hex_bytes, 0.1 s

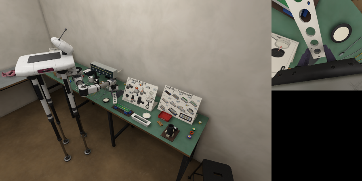R -265 1147 1563, -3 98 21, -99 0 -14, 46. Base. Camera 1247, 0 57 82, 100 0 0

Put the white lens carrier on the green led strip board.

92C8097BC7BD8086C7AD1800800800
